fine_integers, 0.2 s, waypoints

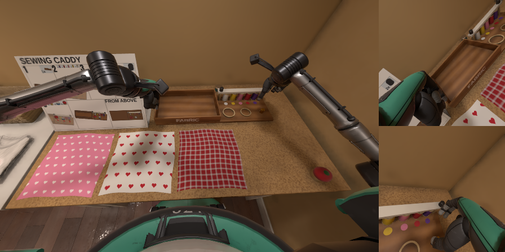R 557 -352 911, 10 0 -100, 74 -67 7, 52, tips 15 13 125, 23 80 125, 6 80 126, -10 40 66, -21 39 59. L 451 107 953, 0 0 -100, -96 26 0, 0, tips 21 -44 80, 17 -48 125, 6 -44 74, -10 -40 66, -22 -39 60. Base. Camera 126 -3 1294, 57 -2 -82, -4 -100 0
55676,-35246,91130,28315,12659,1421,5169,1525,1332,12471,2348,8003,12525,622,7999,12551,-956,4011,6585,-2144,3950,5911,45116,10728,95271,-19063,24963,53,0,2119,-4429,8040,1729,-4781,12451,573,-4391,7434,-1001,-4019,6631,-2212,-3894,5963,0,0,0

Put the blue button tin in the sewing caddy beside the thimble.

58000,-33024,91311,28414,12274,1542,5199,1536,1309,12470,2346,8022,12526,618,8006,12547,-957,4013,6599,-2088,3946,5845,45133,10739,95266,-19065,24969,46,0,2117,-4375,8014,1728,-4782,12408,571,-4392,7425,-1018,-3988,6677,-2237,-3819,5988,2,0,-1
